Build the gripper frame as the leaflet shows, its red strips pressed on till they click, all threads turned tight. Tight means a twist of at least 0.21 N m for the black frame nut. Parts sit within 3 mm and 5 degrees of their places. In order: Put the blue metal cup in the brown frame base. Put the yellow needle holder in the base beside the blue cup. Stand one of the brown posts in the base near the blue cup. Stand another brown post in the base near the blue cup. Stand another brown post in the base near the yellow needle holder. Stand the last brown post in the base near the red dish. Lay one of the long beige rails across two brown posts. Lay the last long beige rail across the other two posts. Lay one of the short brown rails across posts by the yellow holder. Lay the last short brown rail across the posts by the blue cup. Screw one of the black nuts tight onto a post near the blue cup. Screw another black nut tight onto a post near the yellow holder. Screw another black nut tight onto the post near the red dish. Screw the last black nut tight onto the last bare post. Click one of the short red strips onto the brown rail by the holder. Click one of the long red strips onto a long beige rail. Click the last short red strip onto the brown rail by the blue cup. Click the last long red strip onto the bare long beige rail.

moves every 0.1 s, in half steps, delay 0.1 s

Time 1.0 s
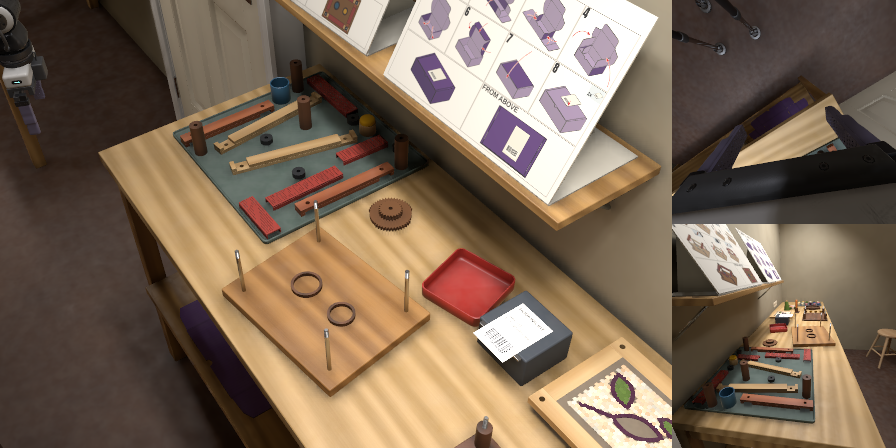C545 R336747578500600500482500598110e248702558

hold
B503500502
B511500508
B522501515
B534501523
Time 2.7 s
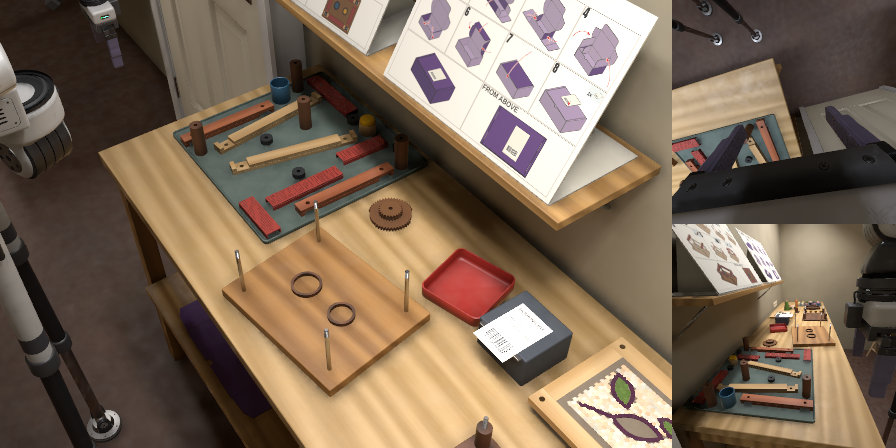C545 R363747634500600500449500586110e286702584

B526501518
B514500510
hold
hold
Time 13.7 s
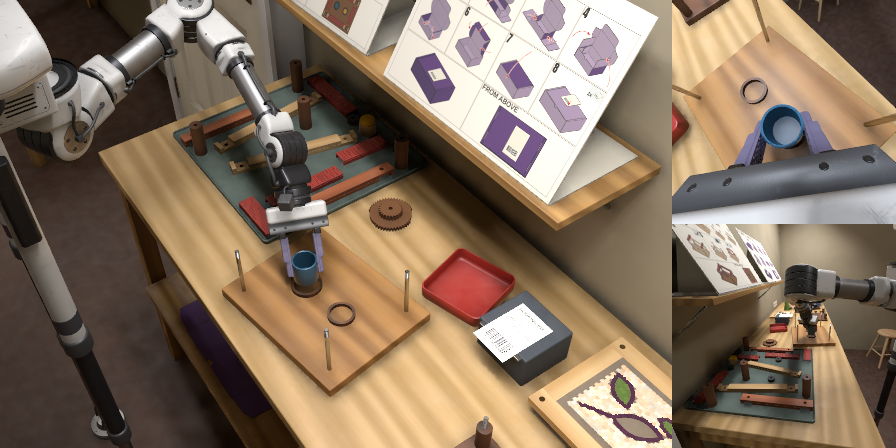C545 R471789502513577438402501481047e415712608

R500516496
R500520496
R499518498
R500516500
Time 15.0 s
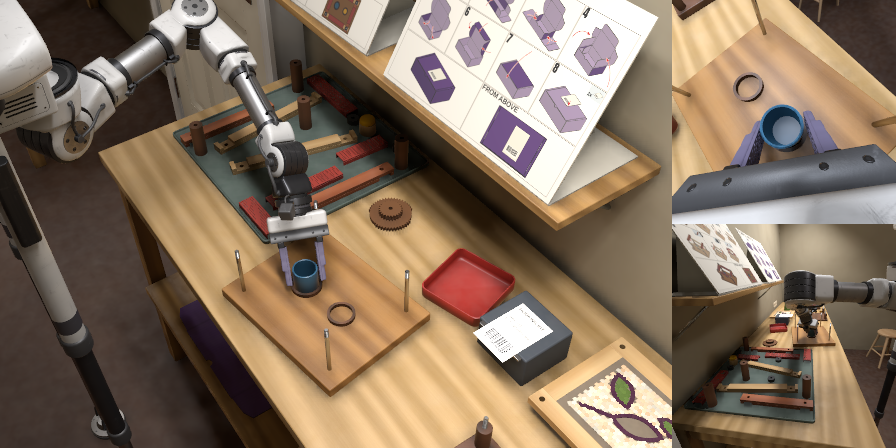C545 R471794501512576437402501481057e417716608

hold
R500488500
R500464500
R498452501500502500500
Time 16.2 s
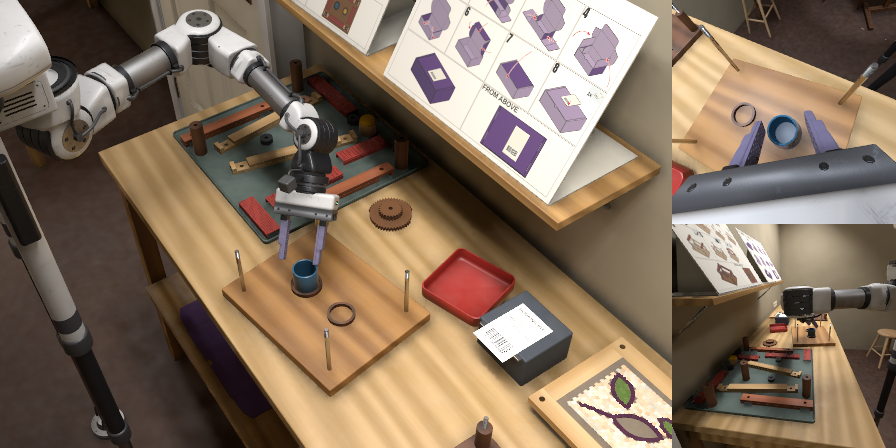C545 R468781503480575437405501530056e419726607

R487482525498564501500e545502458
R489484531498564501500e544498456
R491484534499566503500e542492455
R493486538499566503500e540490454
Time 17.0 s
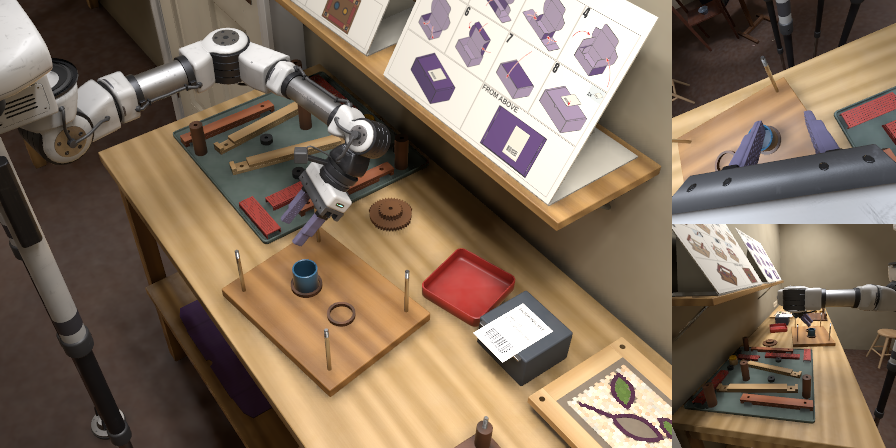C545 R464774517435572477468501595056e435726590

R502494556501564502500e519420458
R505494561501564502500e515420456
R507496564499564503500e510422456
R510498565499566503500e505428459
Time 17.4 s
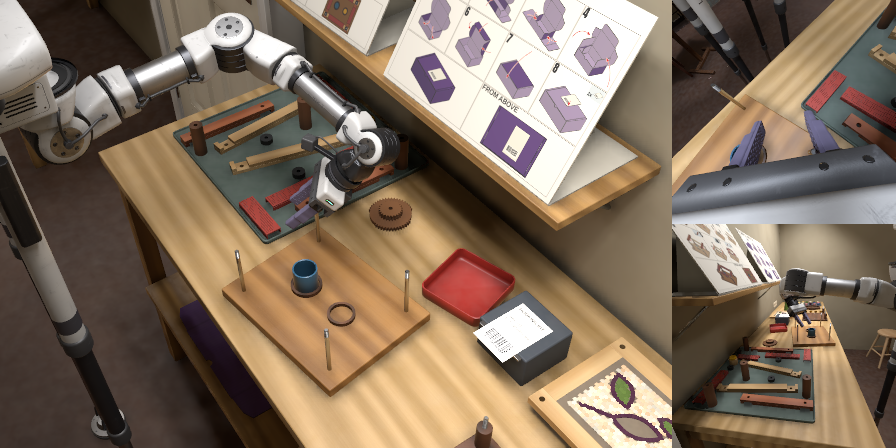C545 R465773528431572510514501599056e439711581

R512498568501566502500e499448475
R516500570501566502500e495470492
R517502572501564502500e492482505
R519504573501564502500e486482516
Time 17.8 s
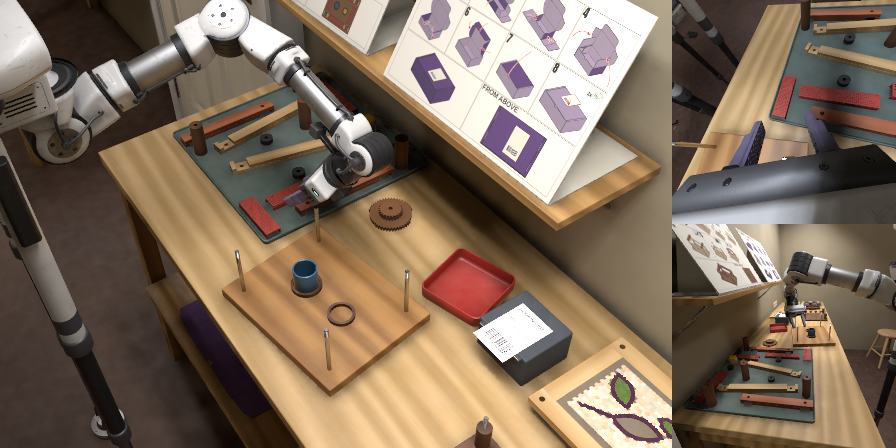C545 R467772542442570541558501582056e439700576

R520504574501564502500e480480522
R524506577503566501500e476478526
R527508577503566501500
R529508576501564502500
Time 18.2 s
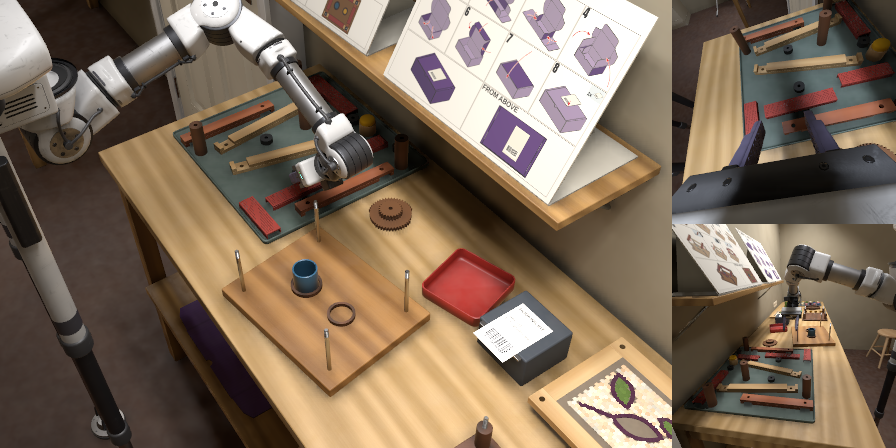C545 R472773558466569564588501547056e435696580

R530510578501564502500
R531510580503564501500e449492562
R533512579502566499500e439508576
R535514579502566499500e427524588
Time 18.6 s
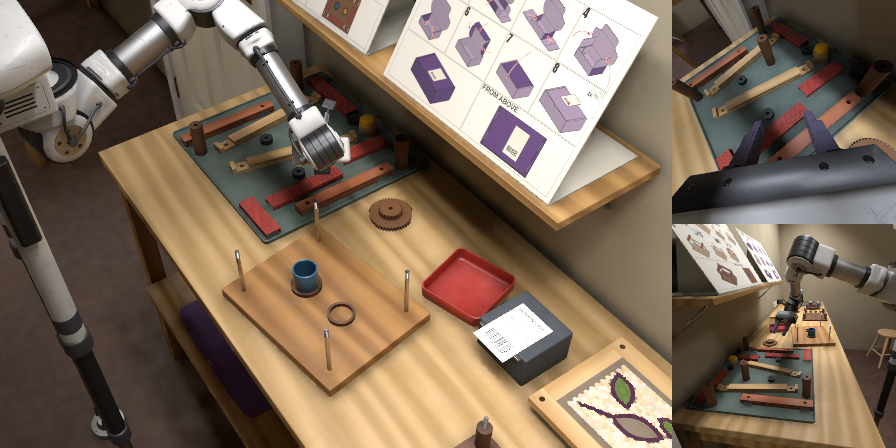C545 R478775575498568574600501502056e426692590

R538514580502564499500e416540592
R540514579501564497500e404548593
R540516579501564497500e398530578
R540516579501566497500
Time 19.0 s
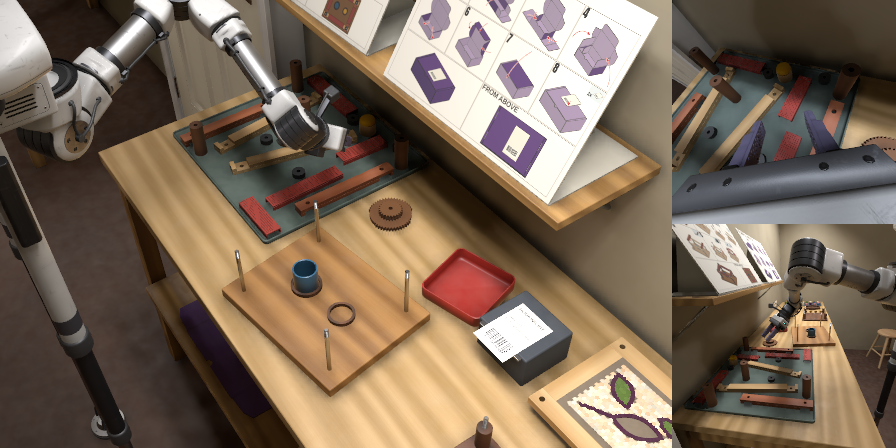C545 R486778591532567567590501456056e410699609

R541516578501566497500
R540518576501566497500
R539518574501566497500
R537520571501564497500e442498517
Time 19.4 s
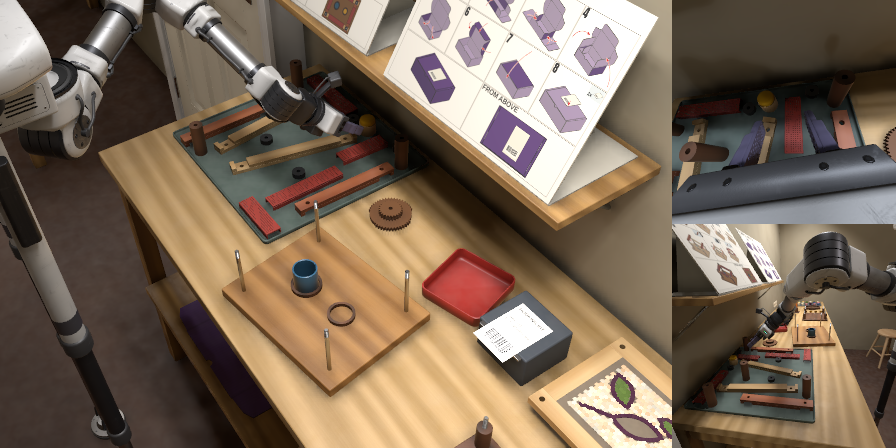C545 R495781607560565546560501420056e390701620

R537518567501562497500e468490506
R535516563501548497500e496490498
R530514559499526498500
R522518543
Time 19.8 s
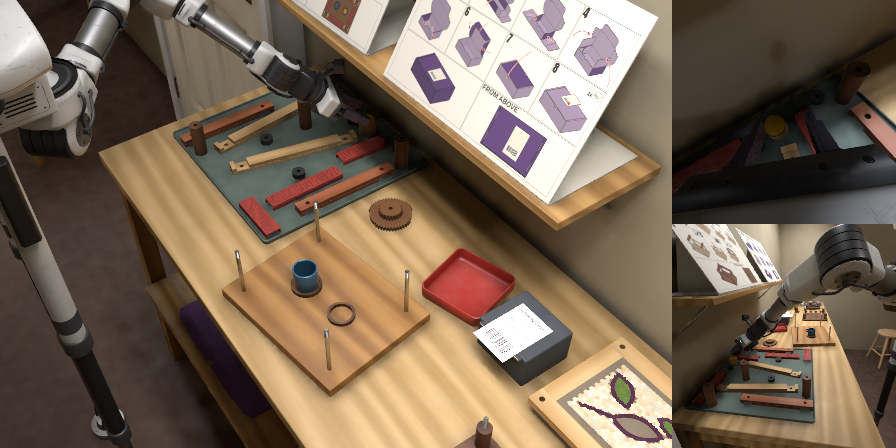C545 R503785621575564518522502402056e383699621

R510524524
R503524508
hold
hold
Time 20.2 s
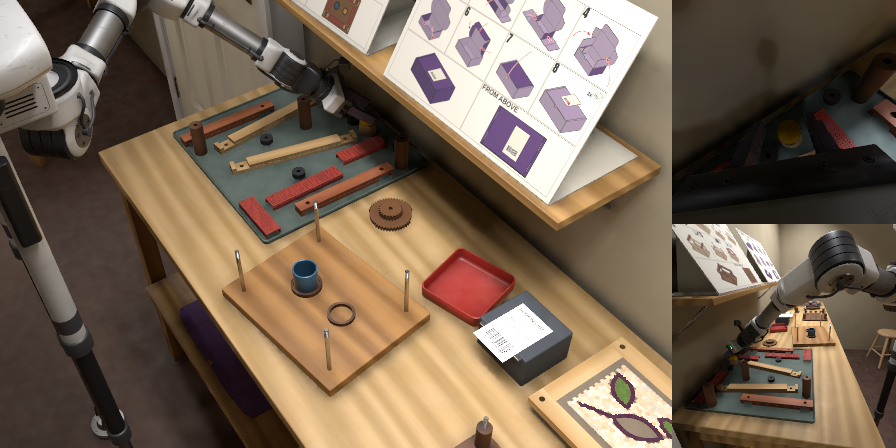C545 R505790627575564514518501402056e386702621

R500500500
hold
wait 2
R500500500500500500495
hold
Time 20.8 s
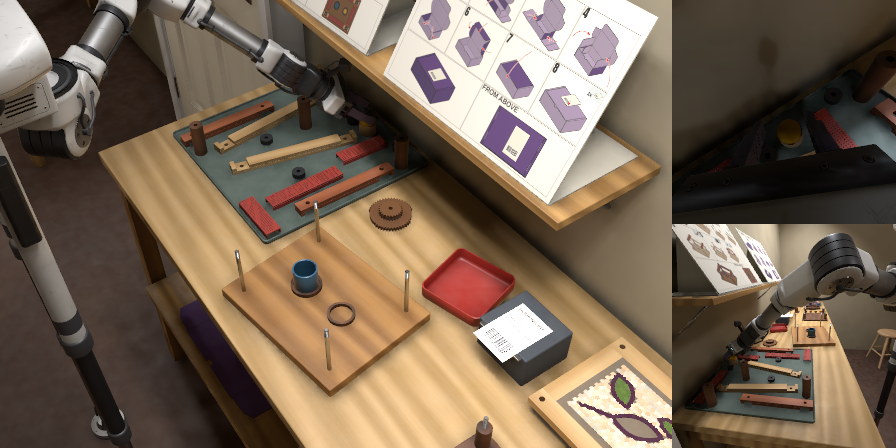C545 R506790627575564515518501402056e386703621

hold
hold
R501510497
R502530496499500498500
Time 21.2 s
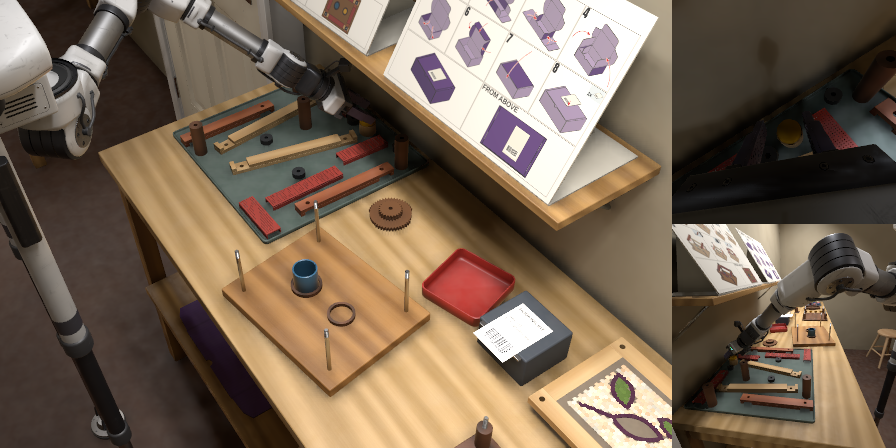C545 R506790627575564515518501402051e386703622

R502542496
R500540500
R499526498
R500512500
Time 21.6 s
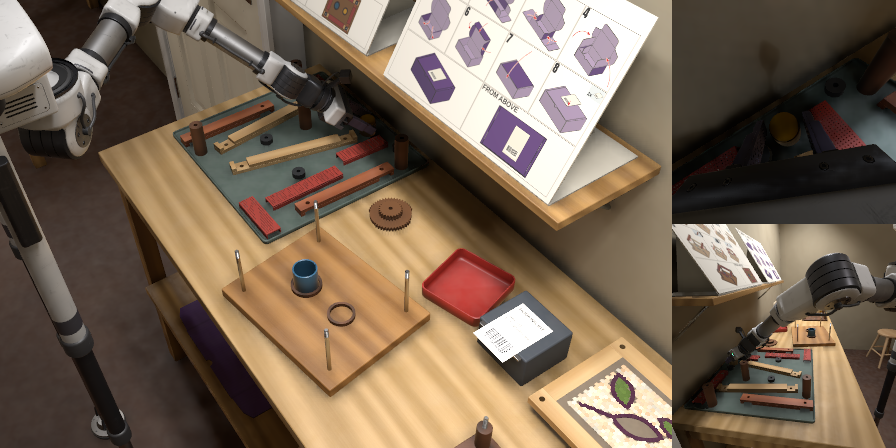C545 R506798627576564514518500402051e385710623

hold
hold
hold
R500500500500500500484
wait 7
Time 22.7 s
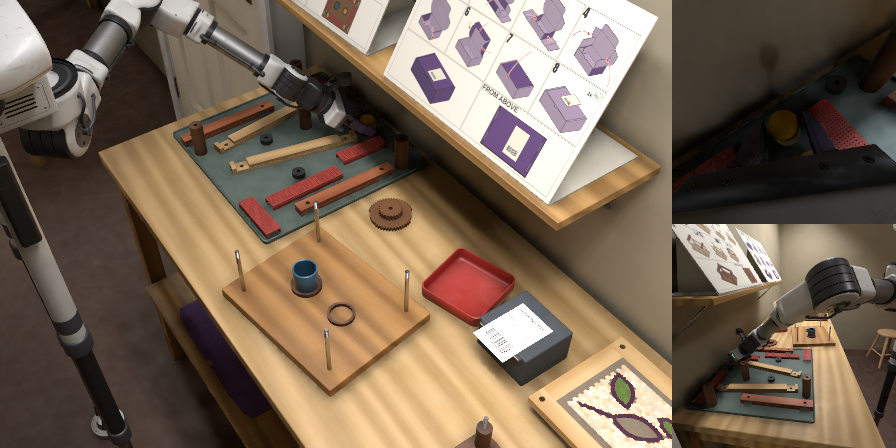C545 R506799627576563514518500402051e385712624

hold
hold
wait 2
R500488500
R500470500
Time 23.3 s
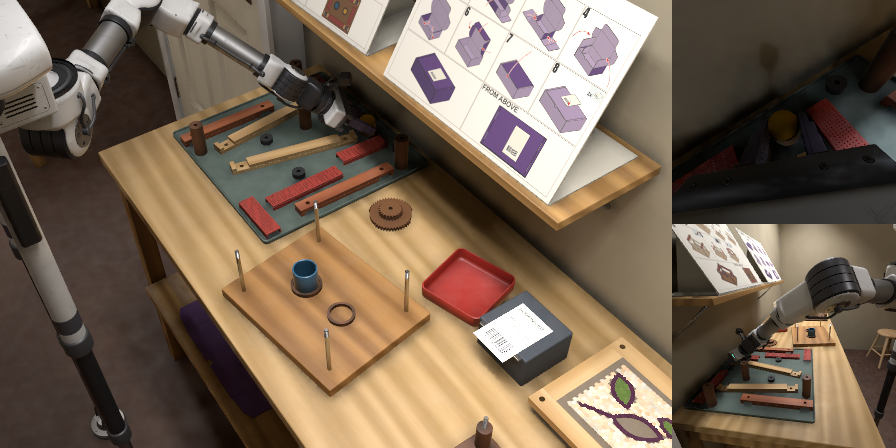C545 R506799627576564514518500402039e385712624

R500458500
R500460500
R500472500
hold
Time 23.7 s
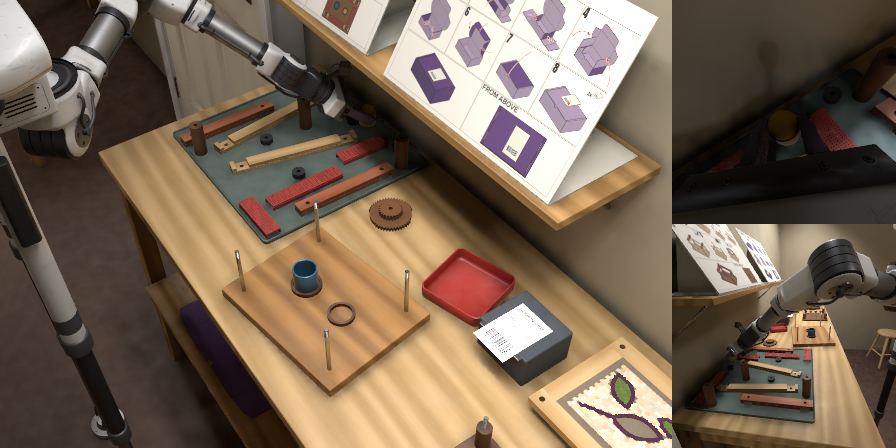C545 R506791627576563515518500402039e385705622

R500496500
hold
hold
Re505494497
Re515480490
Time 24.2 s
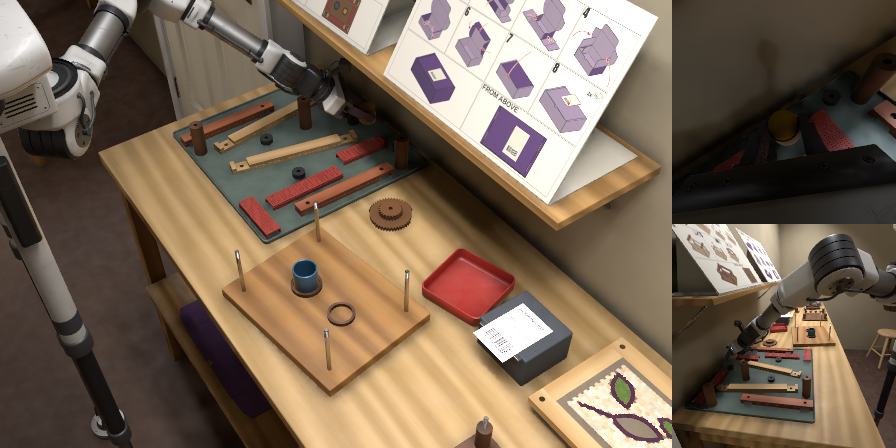C545 R506790627576563514518500402039e385703622

Re523468483
Re528466480
Re525468480
R498500501e523470481
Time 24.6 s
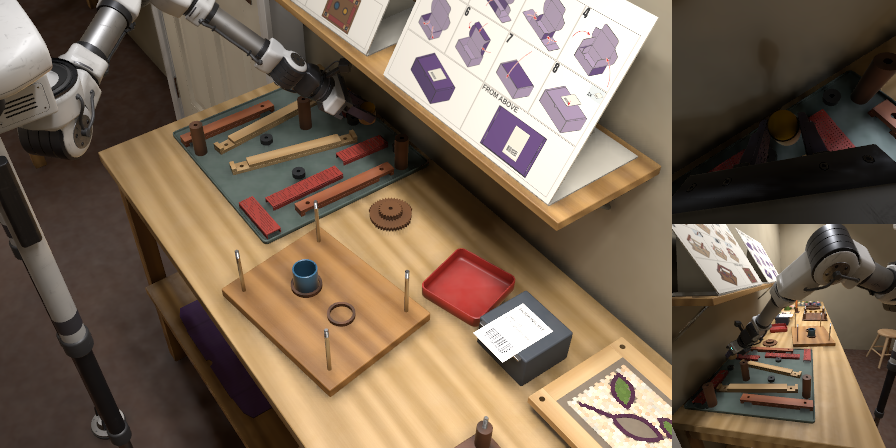C545 R506790627576563514518500402039e389698619

Re523474481
Re523476481
Re522478482
R500500500500498500500e522480482
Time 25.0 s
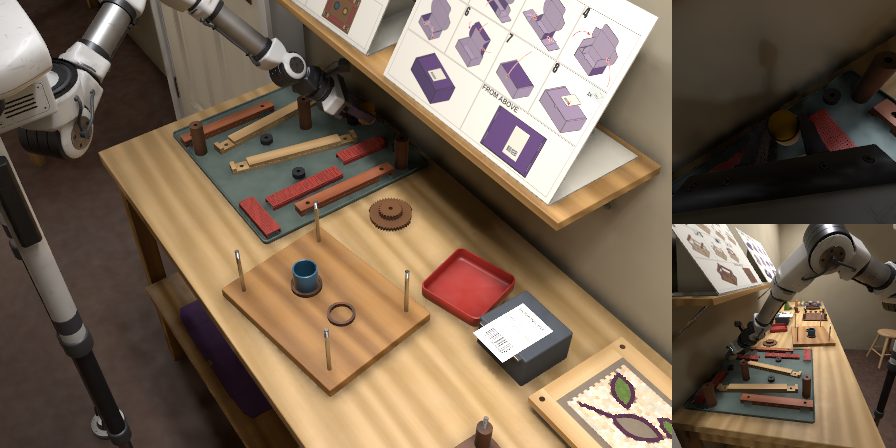C545 R506790627576563514518501402039e394692615

Re523480481
Re522480479
Re522482479
hold
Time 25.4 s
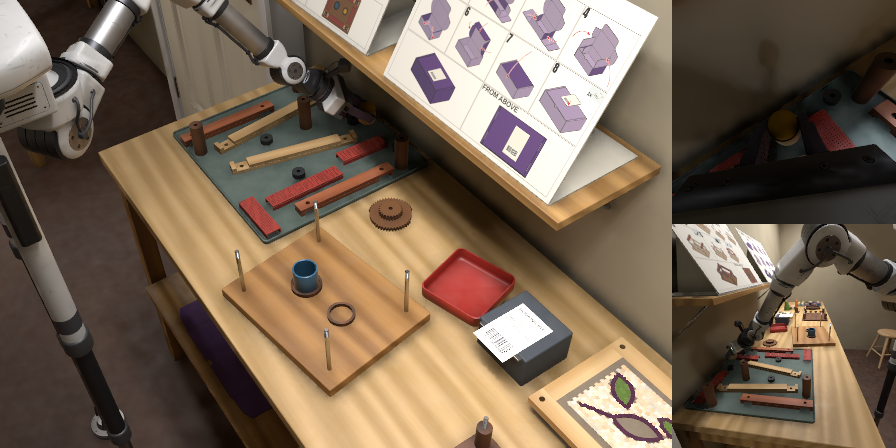C545 R506790627576563515519501402039e398688611

hold
hold
R499494484500506500500
R499490465500512500500
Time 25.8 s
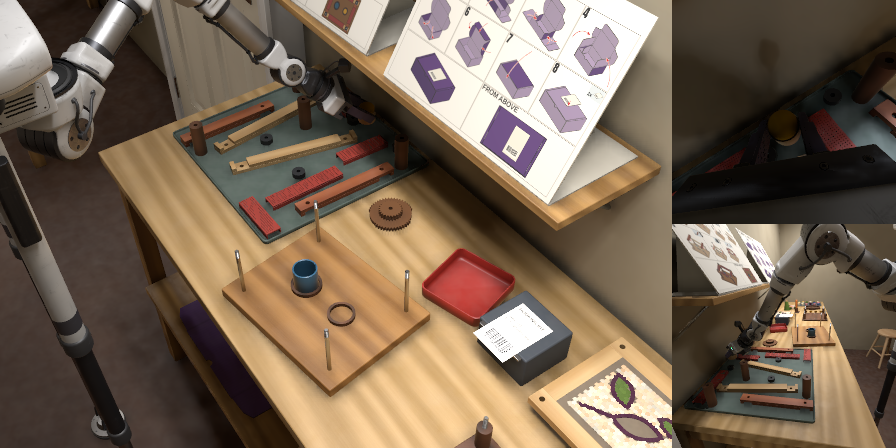C545 R506790626576563515519501402039e400687609

R496486434500524500500e466508521
R493486405498536501500
R490482386497542499500
R490480379499542498500
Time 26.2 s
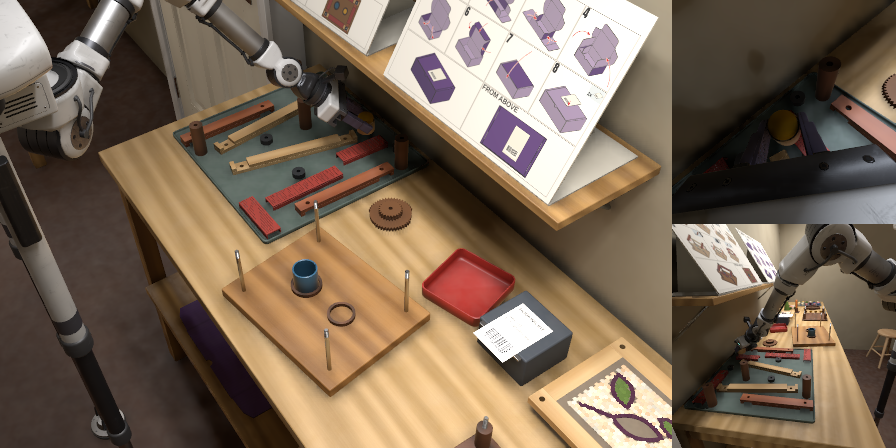C545 R504787611577564500499501400039e394687612

R491478376500540500500
R491476376500540500500
R490476379500540500500
R489476380498542501500
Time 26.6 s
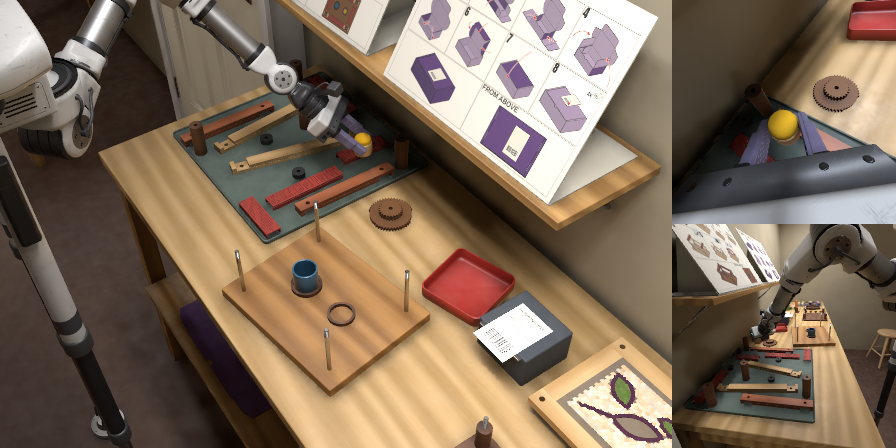C545 R502782585574564478470501404039e391687614

R490474379498542501500
R489474380499542498500
R488476378499544498500
R488476378500546500500
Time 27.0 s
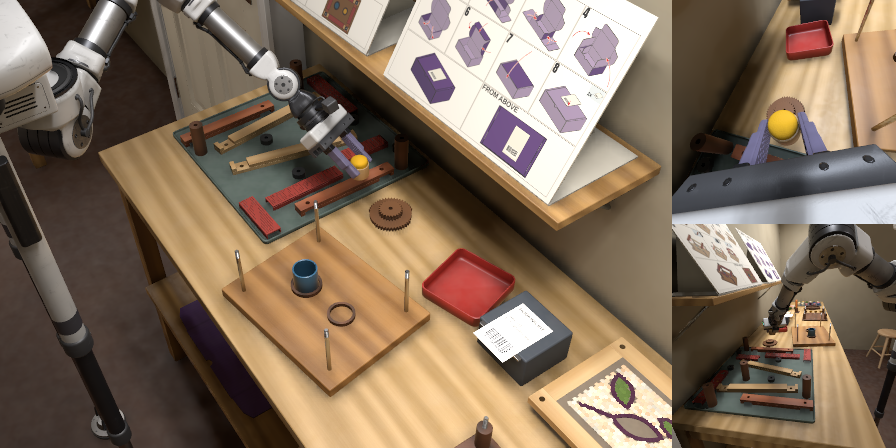C545 R499777560564564457443501418039e392689615

R488476378500548500500
R486478379500550500500
R484482380498552501500
R484488380498556501500
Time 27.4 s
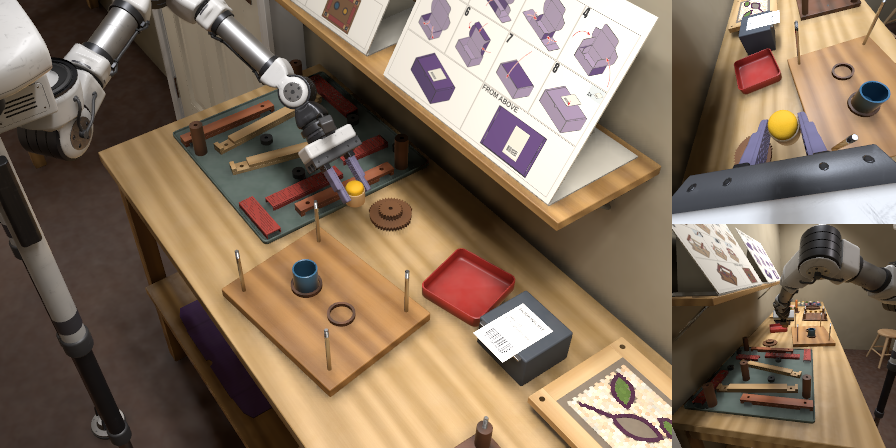C545 R496773534545564438418501443039e398695614

R484494380500558500500
R482502380500560500500
R481514382500562500500
R480528388500564500500
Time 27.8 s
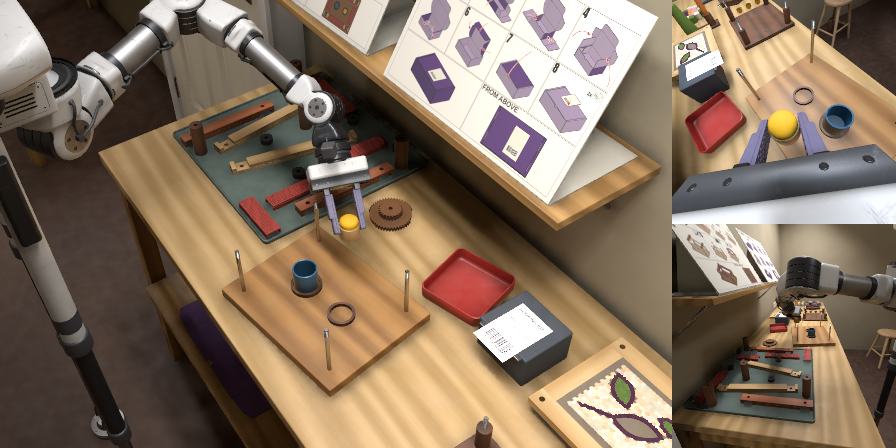C545 R492772509514564425402500482039e413707609

R479544395500566500500
R480554404500562500500
R486554424500544500500
R491548447500524500500
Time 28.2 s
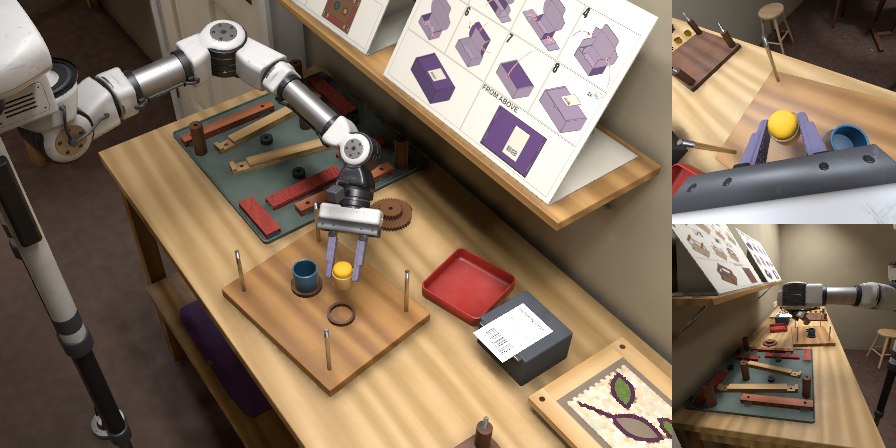C545 R488781488479564426404500527039e432723593

R495540473
R498534489
R501520497
hold
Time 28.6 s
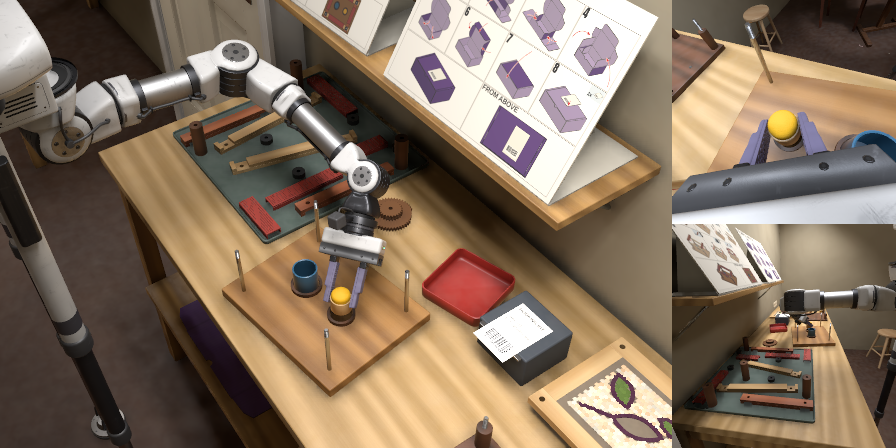C545 R487790483475564427406500533039e437730586

hold
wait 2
R498506501
R497512502500502500500
R497516502
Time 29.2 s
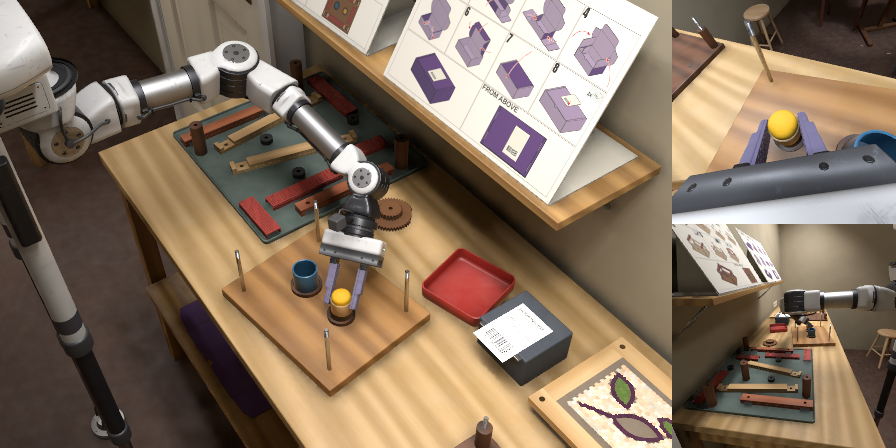C545 R487790483475564427406500533039e437730586

R500516500
R500516500
R500516500
R500510500
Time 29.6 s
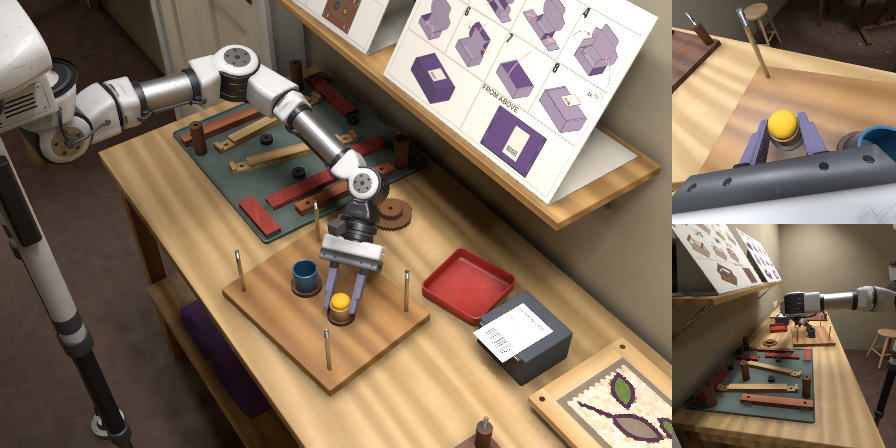C545 R486793483474564428406500534039e438732585

hold
hold
R500502500500500500510
R500502500500500500508
hold
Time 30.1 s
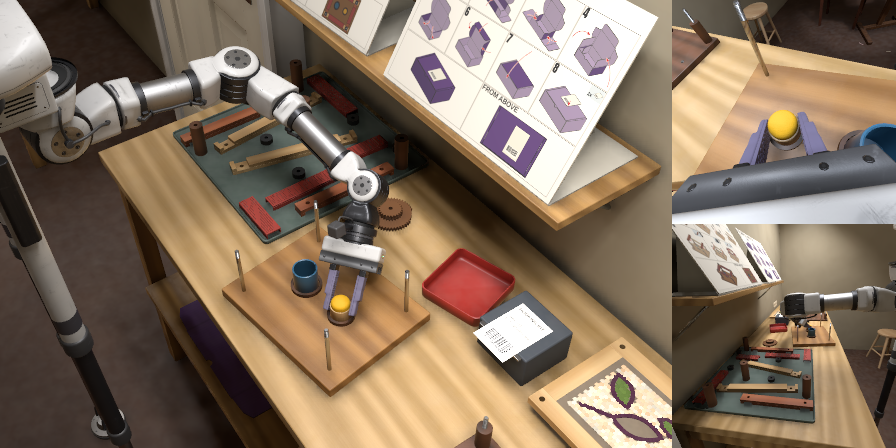C545 R487794483475564428406500534039e438733585

hold
R500488500e499486503
R500466500e501474502
R498454504502500499500
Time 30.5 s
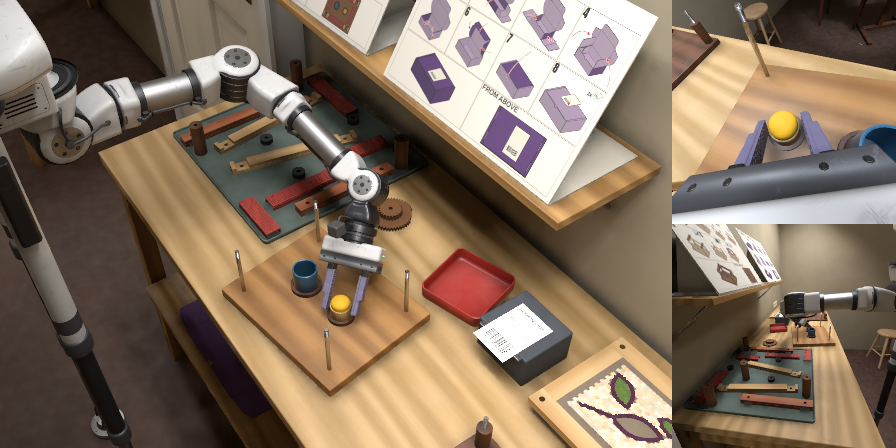C545 R486793483475564428406500534047e438732585

R496456509503502498500
R486462527510508496500
R476456553517514494500
R462454575521518492500
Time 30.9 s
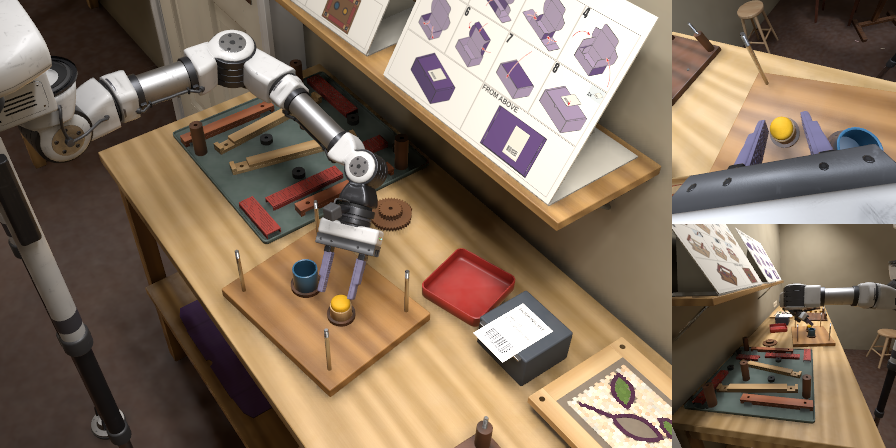C545 R485784487473568432407501537047e437725587

R453456591522518491500e456422544
R445468600522518491500e447424547
R439480602522518491500
R438488600520518490500
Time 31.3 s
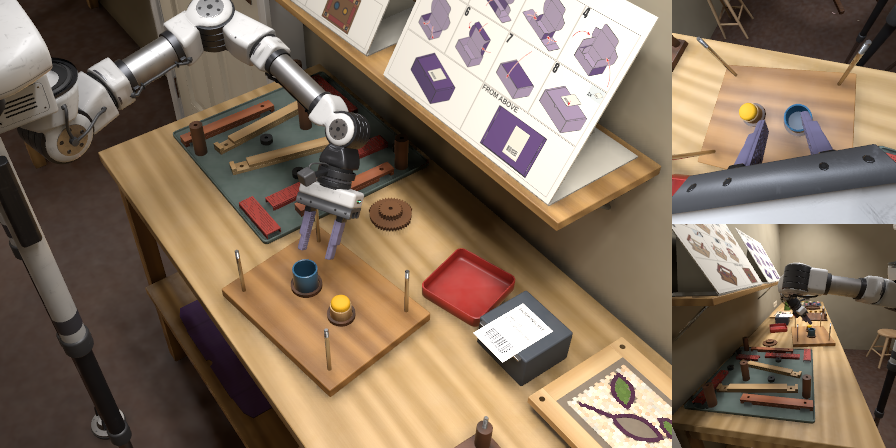C545 R475776506471580447412501548047e428710596

R436496601517516489500
R436502601515514490500e425458547
R436504601515514490500e421464544
R435504600514514492500e417496552
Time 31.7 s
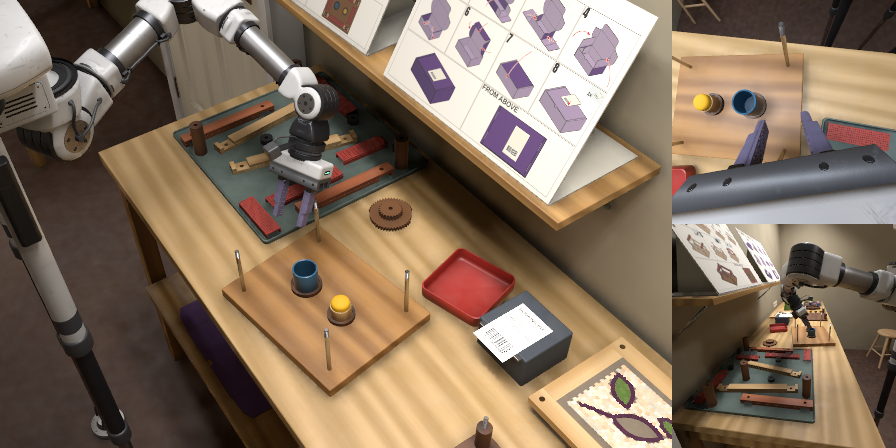C545 R462775527473588461418501558047e414700607

R435506600512512493500e411504551
R436508598512510493500
R435508597512510493500e402500540
R434506595510510494500e398518540
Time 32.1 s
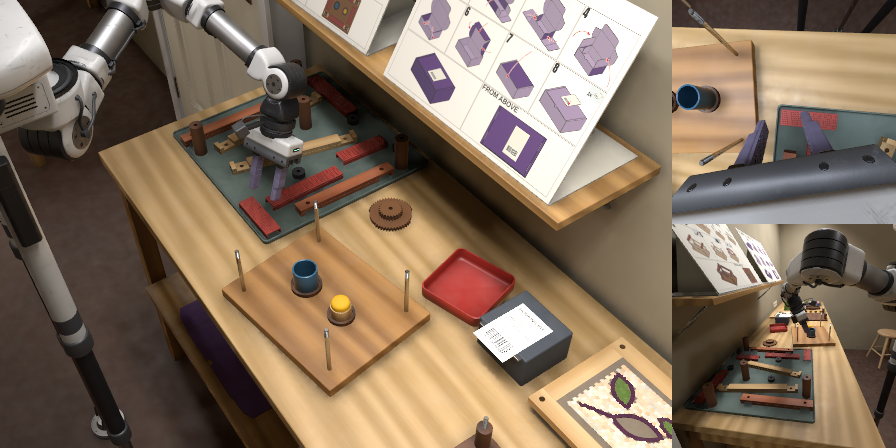C545 R448777548476593471423500564047e395698617

R435506597510508494500
R435504597509508492500
R434504595509508492500
R434502595507508493500
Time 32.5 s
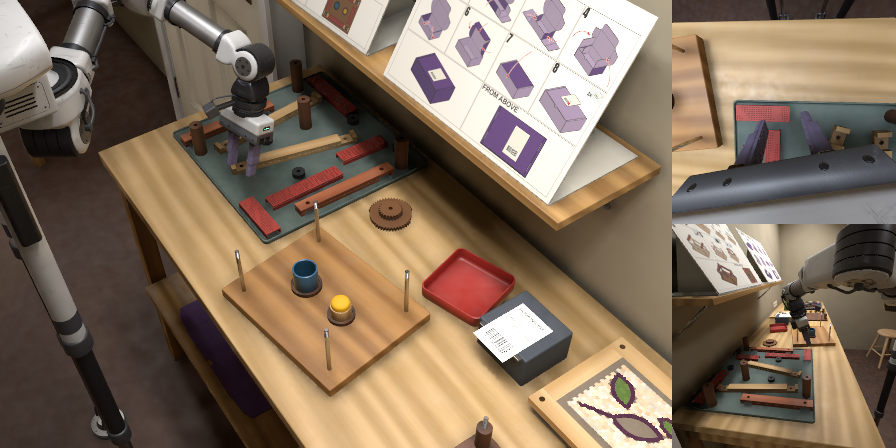C545 R435778569480596478427501569047e372699623

R435502597508508495500
R435502597508508495500e396490487
R435500597507508493500e397490479
R435498597507508493500
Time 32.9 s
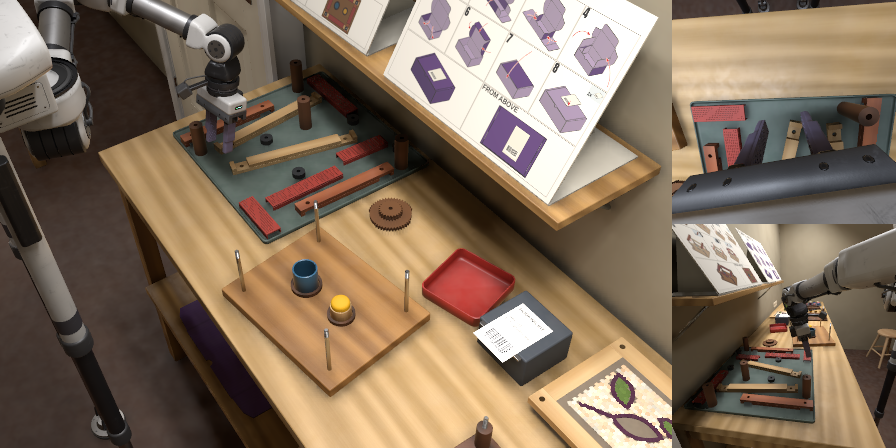C545 R421778589484598485431500573047e349698623

R437498596507508493500
R444498584507506496500
R453498569
R469506545
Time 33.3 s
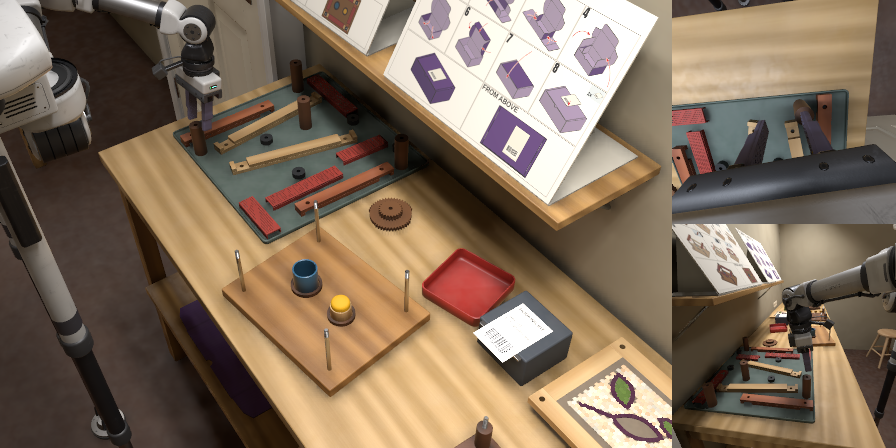C545 R409778608488599490435500576047e329698618

R485520521
R497522507
hold
hold
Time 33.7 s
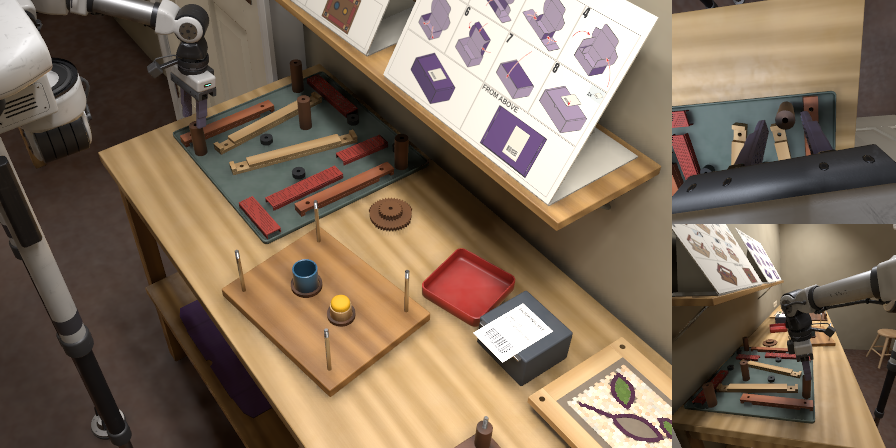C545 R406781613487599490435500576047e325700617

hold
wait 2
R499518498
R496536498498500501500
R497546499
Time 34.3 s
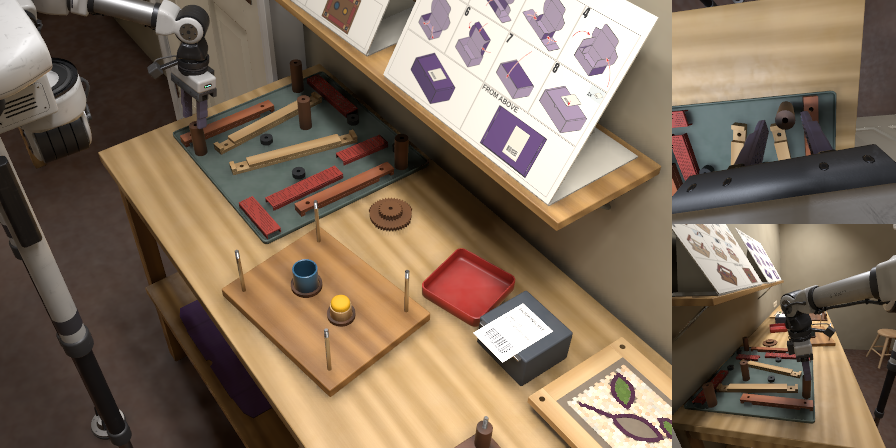C545 R406782612487599490435499576047e326701617

R500546500
R500538500
R499528498
R499514498
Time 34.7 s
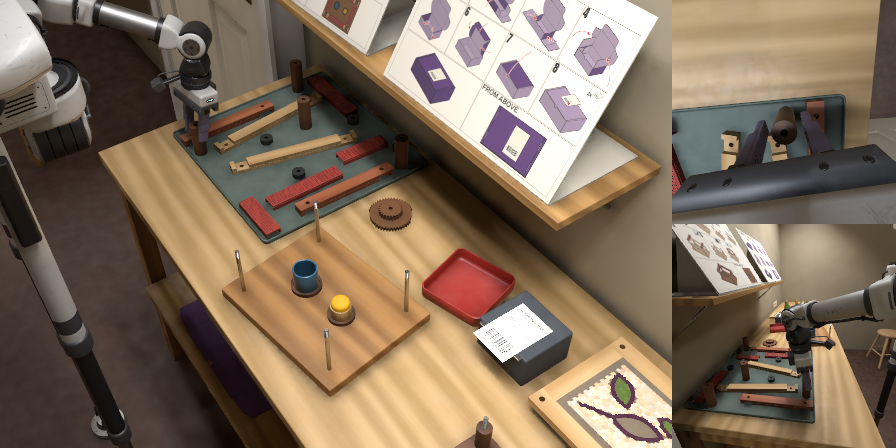C545 R405791612487599489435500576047e327706619

hold
R500500500
hold
R500500500500500500476
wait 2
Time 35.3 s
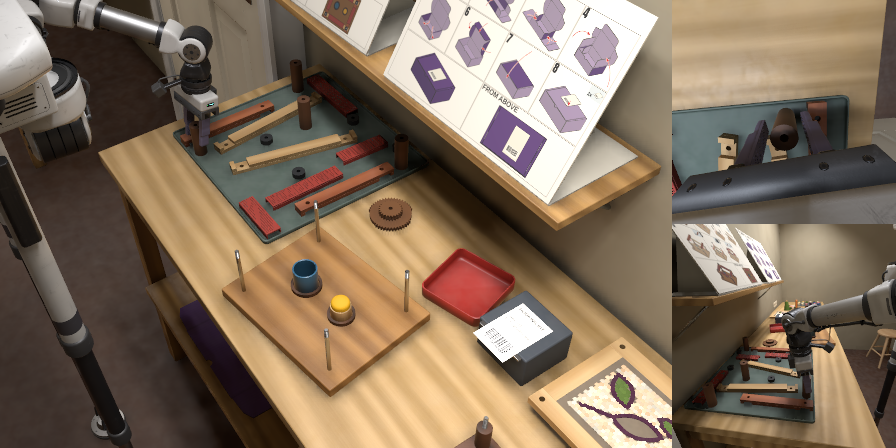C545 R405793612487599489435500576047e327707619

hold
hold
hold
R501496502
R501480502500500500495
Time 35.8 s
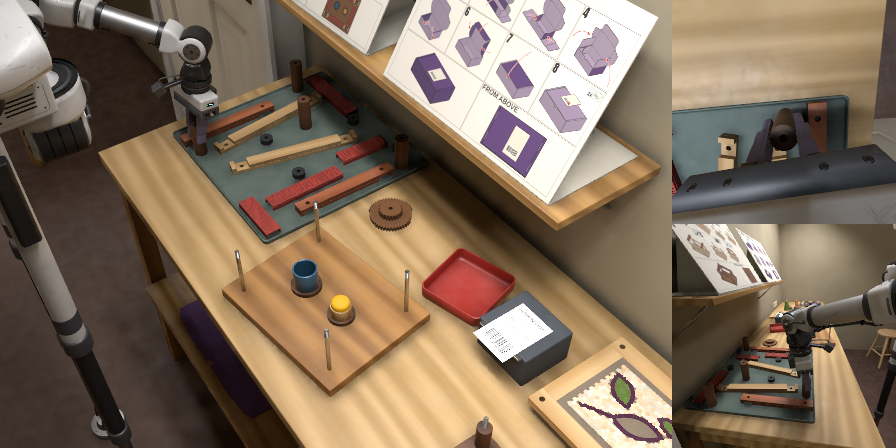C545 R405793612487599489435500576028e327707619

R500464500
R500460500
R500464500
R500478500
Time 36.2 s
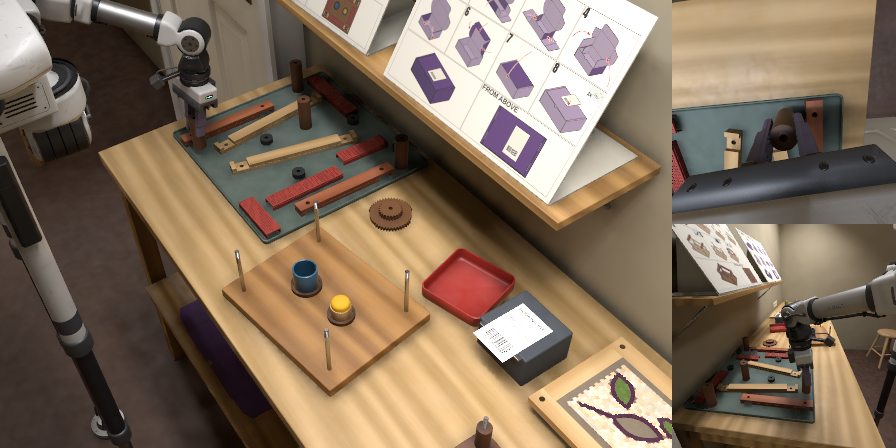C545 R405787612487599489435500576028e326703618

R500492500
hold
hold
R508494490
R520484478500502500500
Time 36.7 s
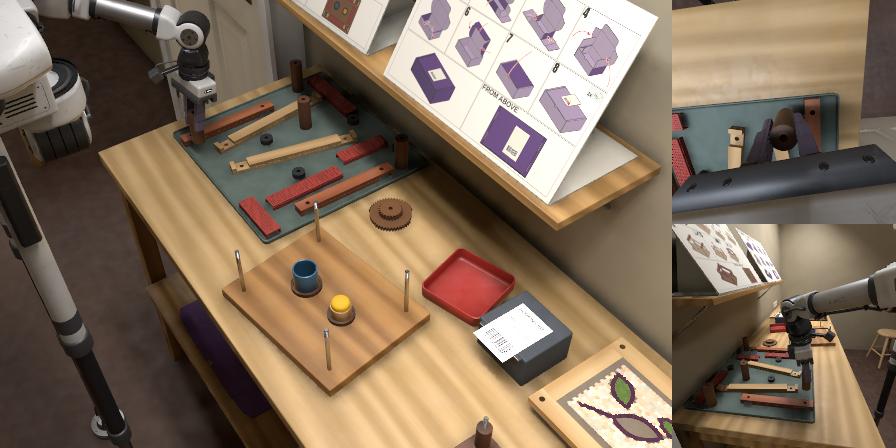C545 R405784612487599489435500576028e326702617

R539478457500508500500
R556474439500512500500
R567472425500514500500e578480520
R571470421500514500500e589478518
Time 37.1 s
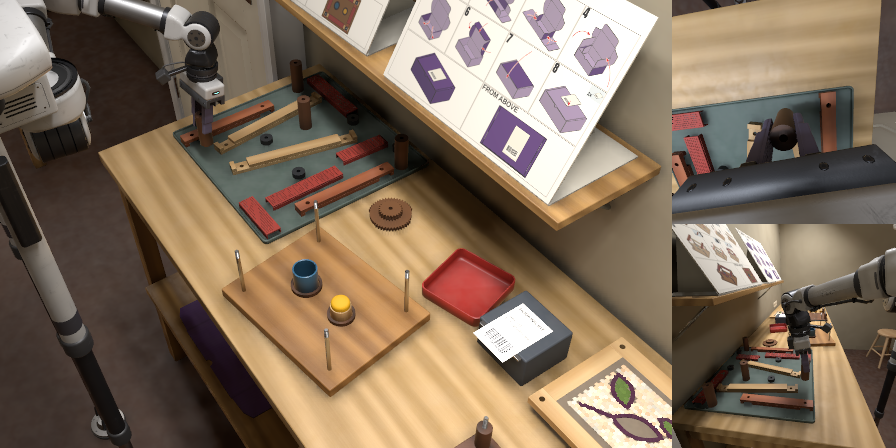C545 R413780604486599490439499579028e333700620

R572470420500516500500
R574470418500518500500
R575470420499520498500e603508511
R573472421499524498500e605526510
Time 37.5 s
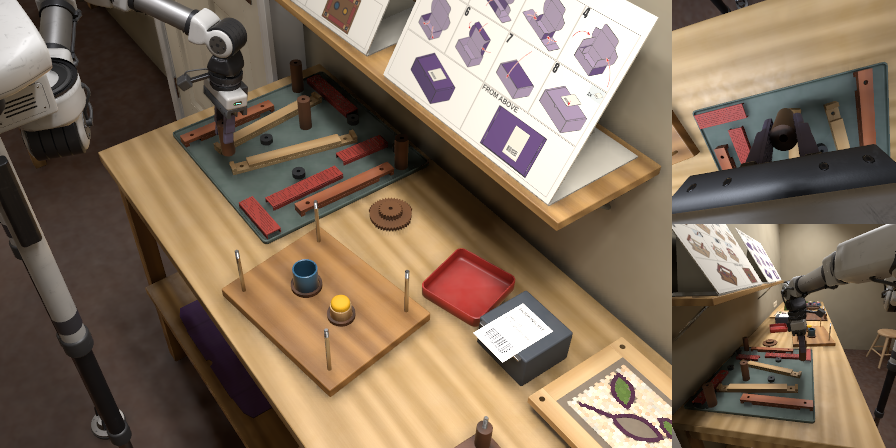C545 R428774587485599492448499586028e354696623

R569474426500530500500e605522503
R564476432500534500500e604506489
R558478438500538500500e594498484
R554478443499538498500e585492478
